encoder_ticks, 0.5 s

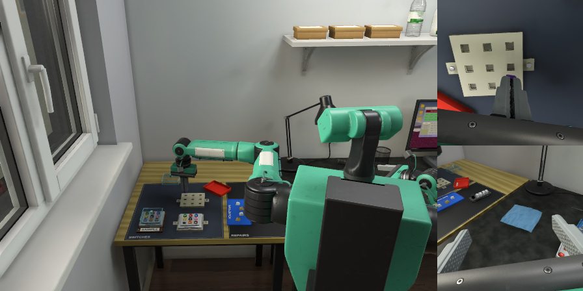R joints 29 34 -19 134 -117 64 -11, 516 -89 245, 51 80 -31, 86 -48 17, 110. L joints 84 7 93 87 96 88 93, 457 693 70, 0 0 -100, -12 99 0, 3. Torso joints 517. Base. Camera -805 72 924, 86 31 -42, 33 -94 -1
2376,2437,1830,3577,720,2774,1928,110,3005,2132,3101,3037,3140,3045,3101,3,517,0,0,2048

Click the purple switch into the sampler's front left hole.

2374,2437,1830,3577,720,2773,1927,110,2971,2088,3094,3305,3172,3091,2300,4,518,0,0,2048
